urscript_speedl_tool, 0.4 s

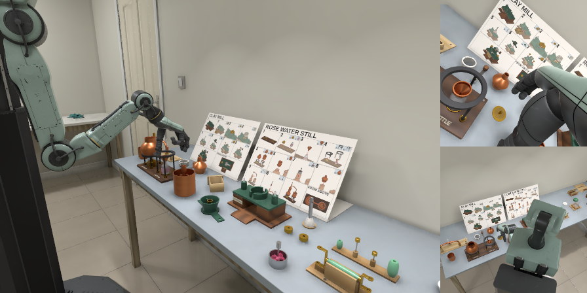R -217 322 1087, 0 100 1, 77 0 64, 106, tips 20 -7 149, 31 118 150, 9 118 150, -13 48 80. Base. Camera 486, 0 27 96, 100 1 0

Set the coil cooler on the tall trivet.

speedl(in_tool([-0.218, -0.019, 0.031, 0.01, 0.00, -0.02]), a=5)
rq_move(21)
set_thumb([0.000, 0.000, 0.000])
set_index([0.000, 0.000, 0.000])
set_middle([0.000, 0.000, 0.000])
set_ring([0.000, 0.000, 0.000])
set_base([0.000, 0.000, 0.000])
